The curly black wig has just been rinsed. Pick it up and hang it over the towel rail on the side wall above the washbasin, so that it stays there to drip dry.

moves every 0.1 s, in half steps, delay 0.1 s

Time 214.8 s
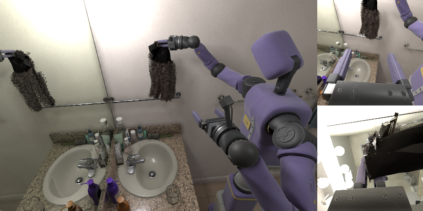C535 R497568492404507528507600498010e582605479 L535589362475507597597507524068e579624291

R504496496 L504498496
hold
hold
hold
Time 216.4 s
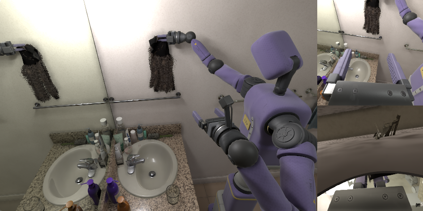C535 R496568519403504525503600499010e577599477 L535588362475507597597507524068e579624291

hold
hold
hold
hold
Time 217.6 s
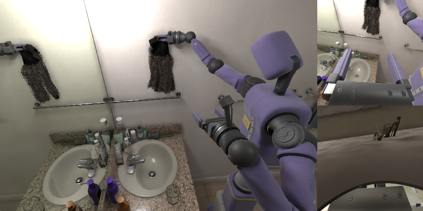C535 R496568519403504525503600498010e577599476 L535588362475507597597507524068e579624291

hold
hold
hold
hold
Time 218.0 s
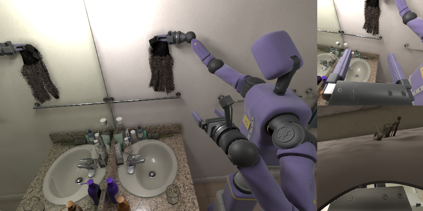C535 R496568519403504525503600498010e577599476 L535588362475507597597507524068e579624291

hold
hold
hold
hold
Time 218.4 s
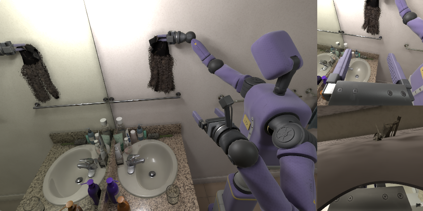C535 R496568519403504525503600498010e577599476 L535588362475507597597507524068e579624291

hold
hold
hold
hold
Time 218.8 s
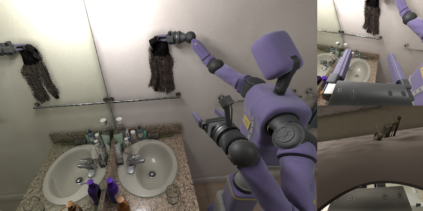C535 R496568519403504525503600498010e577599476 L535588362475507597597507524068e579624291

hold
hold
hold
hold
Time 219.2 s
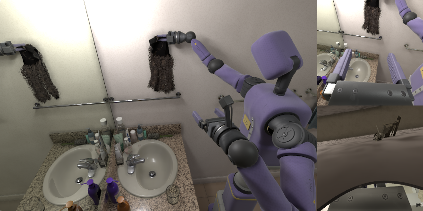C535 R496568519403504525503600498010e577599476 L535588362475507597597507524068e579624291

hold
hold
hold
hold
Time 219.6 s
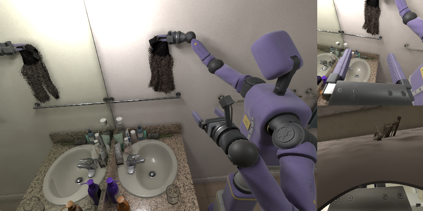C535 R496568519403504525503600498010e577599476 L535588362475507597597507524068e579624291

hold
hold
hold
hold
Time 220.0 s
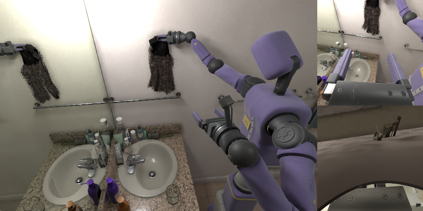C535 R496568519403504525503600498010e577599476 L535588362475507597597507524068e579624291

hold
hold
hold
hold
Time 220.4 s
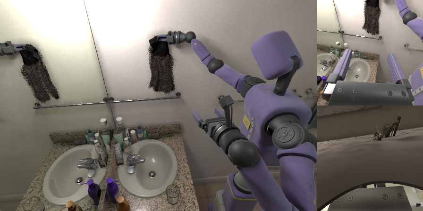C535 R496568519403504525503600498010e577599476 L535588362475507597597507524068e579624291

hold
hold
hold
hold
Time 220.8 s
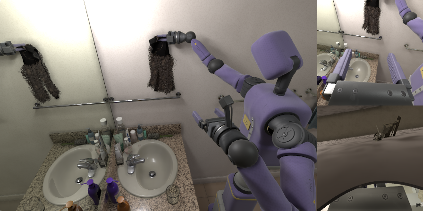C535 R496568519403504525503600498010e577599476 L535588362475507597597507524068e579624291

hold
hold
hold
hold
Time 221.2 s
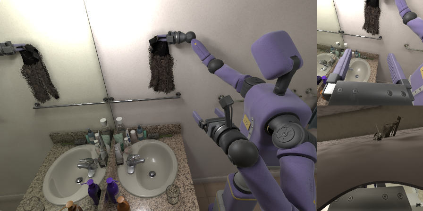C535 R496568519403504525503600498010e577599476 L535588362475507597597507524068e579624291

hold
hold
hold
hold
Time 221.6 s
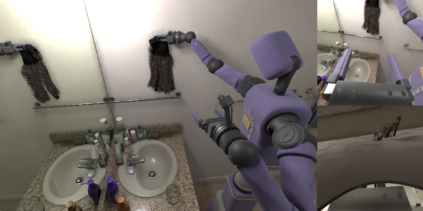C535 R496568519403504525503600498010e577599476 L535588362475507597597507524068e579624291

hold
hold
hold
hold
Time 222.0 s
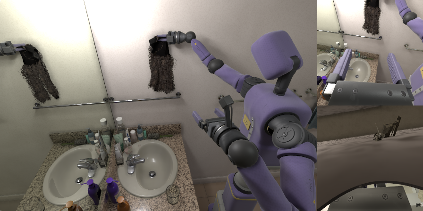C535 R496568519403504525503600498010e577599476 L535588362475507597597507524068e579624291

hold
hold
hold
hold
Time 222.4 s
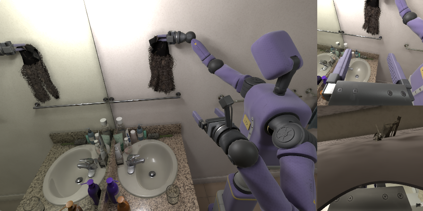C535 R496568519403504525503600498010e577599476 L535588362475507597597507524068e579624291

hold
hold
hold
hold
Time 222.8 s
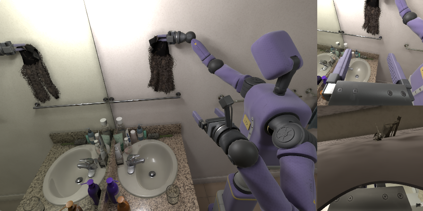C535 R496568519403504525503600498010e577599476 L535588362475507597597507524068e579624291

hold
hold
hold
hold
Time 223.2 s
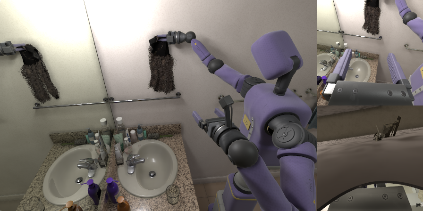C535 R496568519403504525503600498010e577599476 L535588362475507597597507524068e579624291

hold
hold
hold
hold
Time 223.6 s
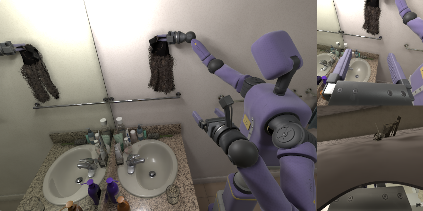C535 R496568519403504525503600498010e577599476 L535588362475507597597507524068e579624291

hold
hold
hold
R504510494
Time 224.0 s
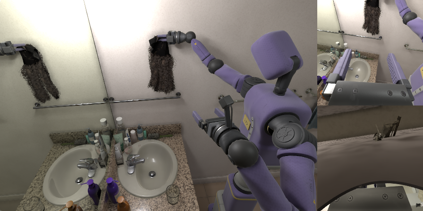C535 R496568519403504525503600498010e577599476 L535588362475507597597507524068e579624291

R500526494500500500500
R498540496500500496500
R498548496500500494500
R500552496500500494500
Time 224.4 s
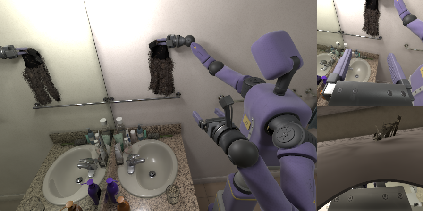C535 R495575519403506525505600498010e578602478 L535588362475507597597507524068e579624291

R500556496498500492500
R500564496498502490500
R500572494497502488500
R502574496495502488500
